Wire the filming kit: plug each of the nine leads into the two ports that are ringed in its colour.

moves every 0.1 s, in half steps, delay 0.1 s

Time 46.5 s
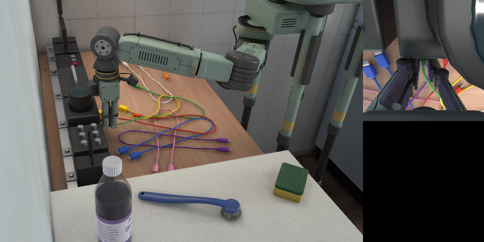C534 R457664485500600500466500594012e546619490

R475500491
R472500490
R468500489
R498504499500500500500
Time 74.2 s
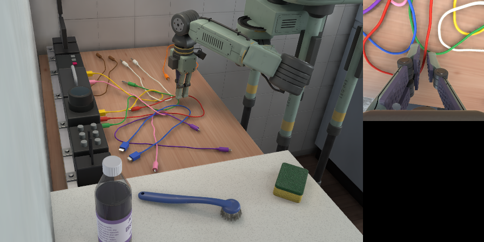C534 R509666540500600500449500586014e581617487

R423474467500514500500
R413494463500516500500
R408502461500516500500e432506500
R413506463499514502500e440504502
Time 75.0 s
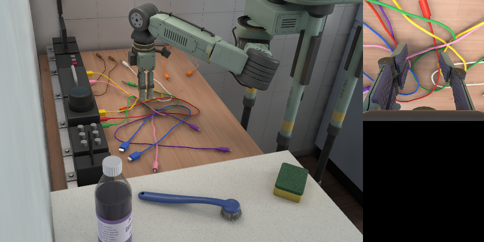C534 R478660526501600501465500594048e558616488

hold
hold
hold
hold
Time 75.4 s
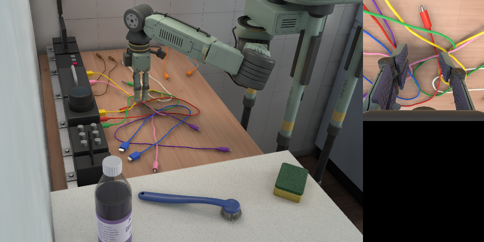C534 R476660525500600500466500594048e556616488

R489500496
R474500491
R458500485
R451500483
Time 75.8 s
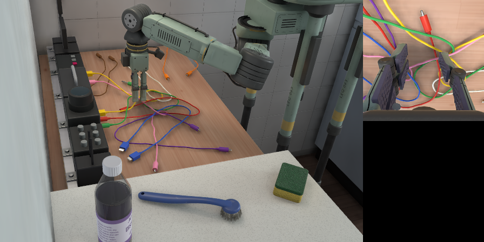C534 R474660525500600500466500594048e554616488

R457500485
R470500489
R486500493
Re499494502
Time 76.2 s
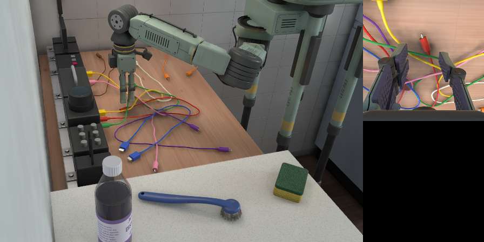C534 R465660522500600500466500594048e547617490

hold
hold
R491504495502492501484
R481510487502484501500
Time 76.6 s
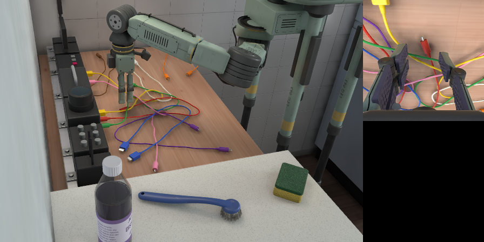C534 R464660521500600500466500594048e547616490

R474512483500476500500
R474514483500472500500
R479520486500470500500
R483528488500468500500e493502502
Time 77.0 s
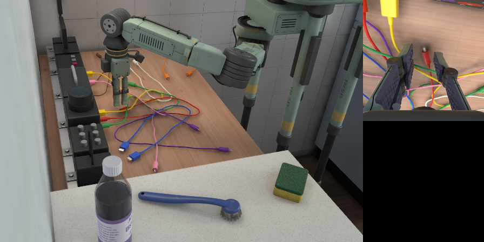C534 R460662518500600500454500589032e544617491

R490536492500474500500
R497538497499482502500
R500534500499490502500
R501524503
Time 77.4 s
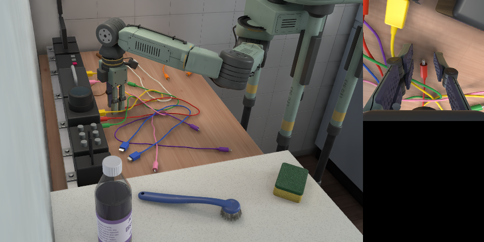C534 R457670516500600500436500577032e543619490

R508512507
R517504512
R521500518
R522500521
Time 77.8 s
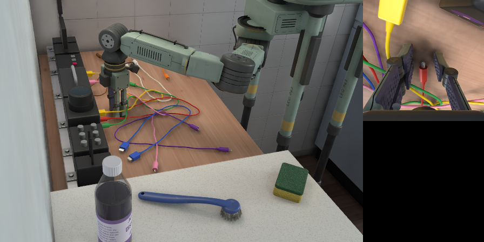C534 R458673517499600500435499576032e545621490

R522500521
R523500519e513492498
R521500518
R518500515501500498500
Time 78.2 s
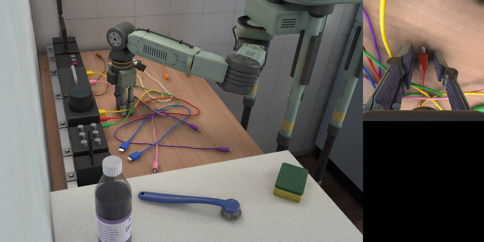C534 R463673521499600500435499576032e548620489

R511500510
hold
hold
hold
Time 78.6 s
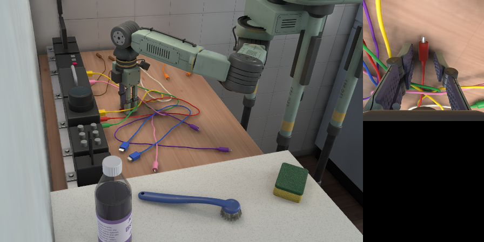C534 R466673524500600500435500576032e549620488

R500500500500500500469
hold
hold
hold
hold
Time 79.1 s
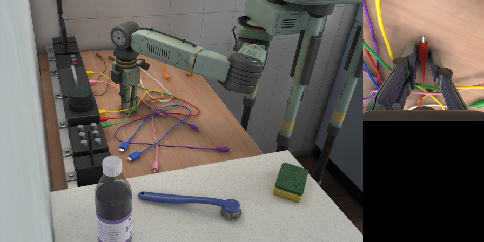C534 R466673524500600500435500576020e549620488

hold
hold
hold
R487488506
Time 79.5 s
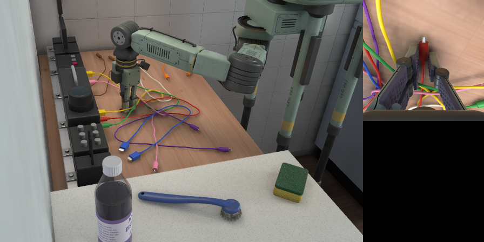C534 R466673524500600500435500576013e549620488

R473476510500502500500
R464476513498514499500
R464482513500528500500
R473478510500536500500
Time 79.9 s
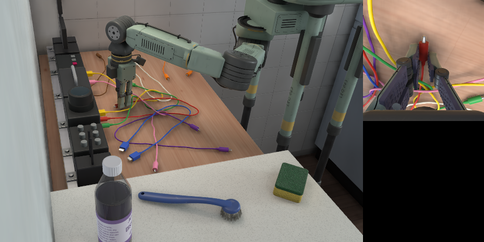C534 R461669526500600500438500579012e544619490

R479470505499536502500e481486510
R470474502499530502500
R458484500500524500500
R457496496500514500500
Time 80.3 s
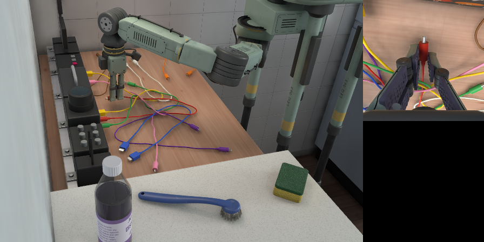C534 R455664527500600500460500591012e538617493

R462500493
R479500495
R492500499
hold
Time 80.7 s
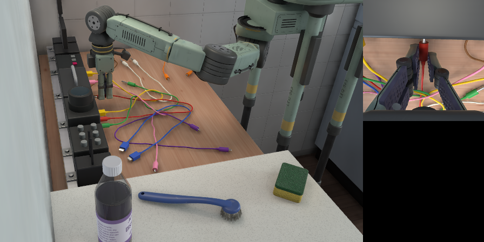C534 R448664526500600500465500594012e532618496

hold
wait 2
R498500499
R495500496
R492500497
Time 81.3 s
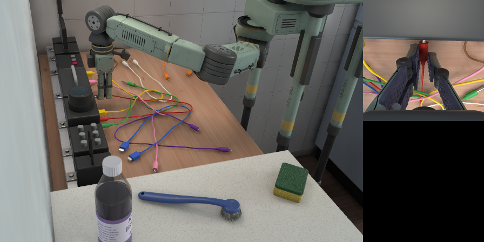C534 R447664526500600500465500594012e531618496

R491500497
R491500497
R491500497
R489500496
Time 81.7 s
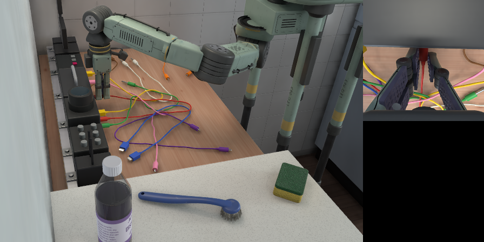C534 R446664525500600500465500594012e530618496

R487500493
R486500493499500504500
R484500492498500506500
R480500491497500508500
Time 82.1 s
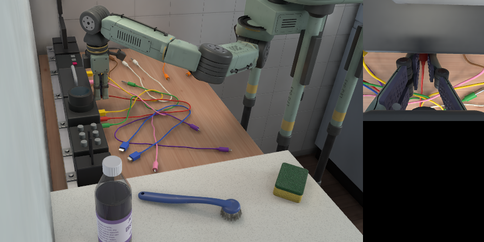C534 R445664525501600501466500594012e529618497

R479500488
R477500488497498508500
R477500488497498509500e499492502
R473500486
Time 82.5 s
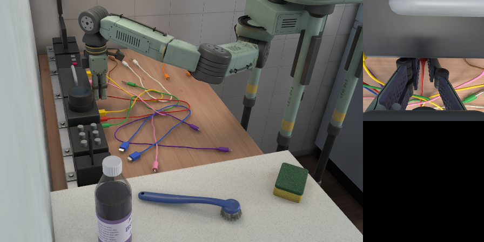C534 R444664525501600500466500594012e528619498

R469498485
R467498484
R498504499500500500500
hold
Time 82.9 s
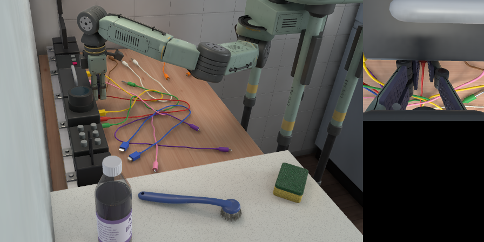C534 R443664524502600501466500594012e527618498

hold
R496504499499500502500
hold
hold
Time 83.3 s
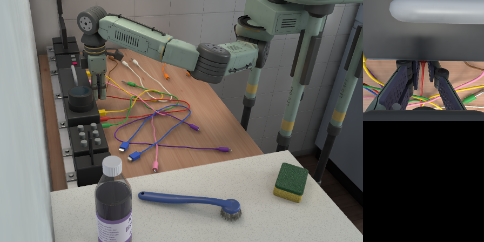C534 R443664524501600501466500594012e527618498

R498504499
R500504500
hold
hold
R500502500500500500510
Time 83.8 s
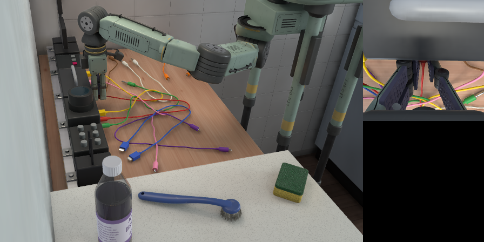C534 R443664524500600500466500594012e528618498

R502500501499500502535
R506488508
R510476519
R518472546e500478506
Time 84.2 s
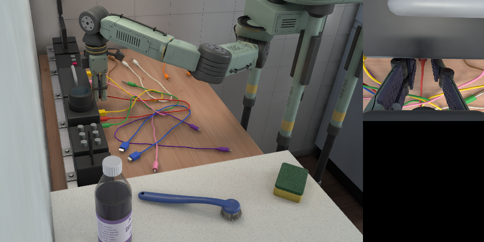C534 R443664525500600500466500594024e528618497

R522476576500504500500e494476511
R520486594500516500500e482486515
R515496603501530498500e472494520
R507502606501542498500e459500526
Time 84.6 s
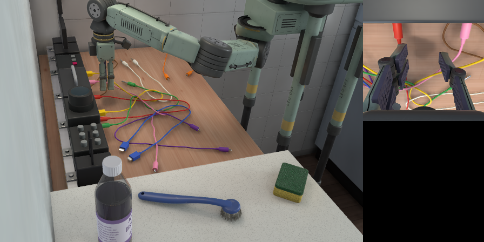C534 R447659536499600500468500595048e527614499

R502502604500548500500e453504530
R495502604502550501500e449502537
R491504605502550501500
R488504602501548498500
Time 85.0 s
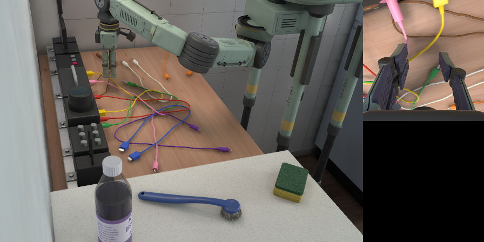C534 R448659561500600500503500600048e518614506

R488504602501550498500
R487504604500550500500e443504560
R487504604501550503500e445500566
R486504605502550501500e448502569
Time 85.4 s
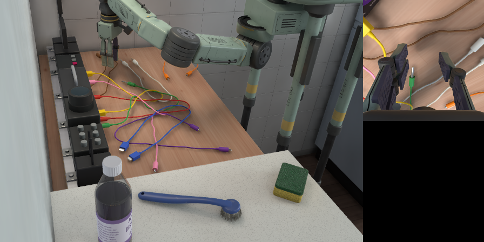C534 R445660583500600500539500592048e505616518

R486504601502548501500e449506573
R487504597500542500500e455504573
R489502592500534500500e463502570
R490502571501520503500
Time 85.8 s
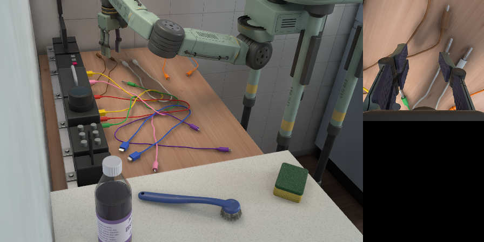C534 R443660604501600500568500574048e494616533

R493502544501508503500
R497500520
hold
hold
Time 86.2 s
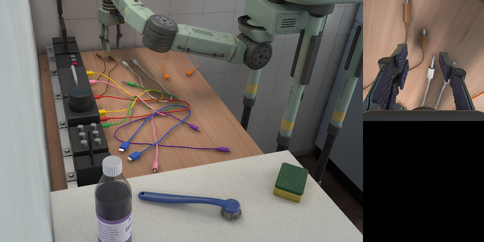C534 R441661615500600500575500567048e490617542

hold
R501514498500498500484
R503532497
R503548497
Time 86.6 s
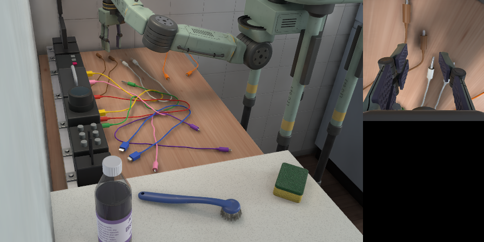C534 R441661615500600500574500567047e490617541

R501554498500498500500e500522489
R501544498
R501528498
R500514500
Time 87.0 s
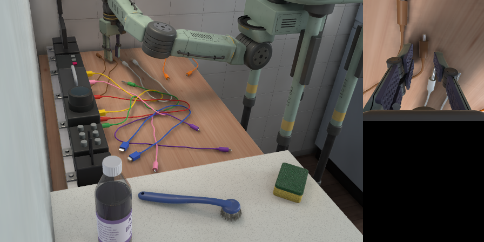C534 R442671615500600500573500568032e490621539

hold
hold
R500500500500500500469
hold
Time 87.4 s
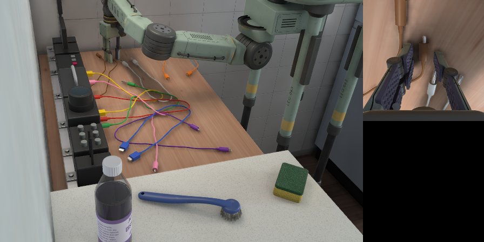C534 R442673615500600500573500568032e490623539

hold
hold
hold
hold
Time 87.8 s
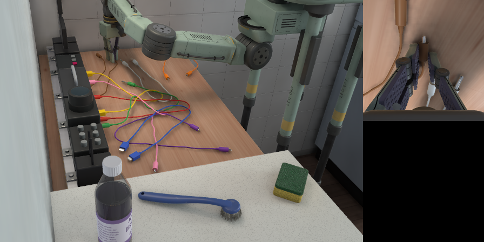C534 R442673615500600500573500568014e490623539

hold
hold
hold
hold
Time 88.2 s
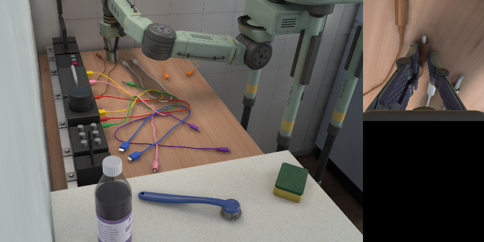C534 R442673615500600500573500568013e490623539

hold
hold
R501482498
R500462494
R502442477500492500500
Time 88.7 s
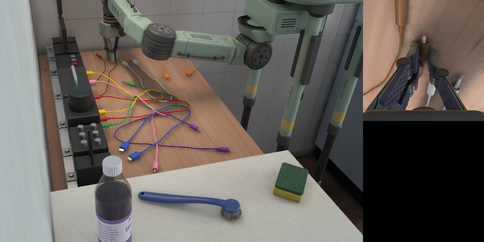C534 R442672615500600500573500568012e490622539

R503436456500480500500e523466472
R504450429501464498500e531468454
R503470408501450498500e538478439
R502488397500444500500e543490432
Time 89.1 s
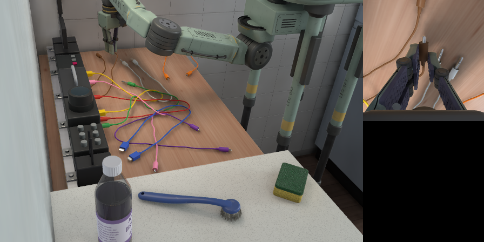C534 R442660606500600500563500578012e494616534

R504498393500442500500e547494432
R504500393499442497500e550494437
R503500395499442497500e550494443
R503500395498442499500e551496446
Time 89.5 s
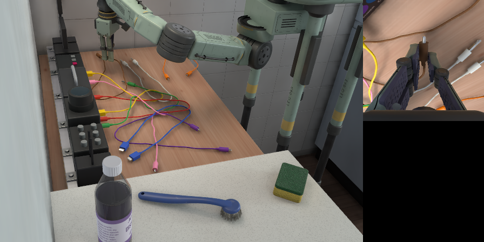C534 R443659584500600501525499597012e504614519

R503500395500444500500e552496448
R504500393500444500500e553496453
R503504395498448499500e550494460
R498512402498464499500
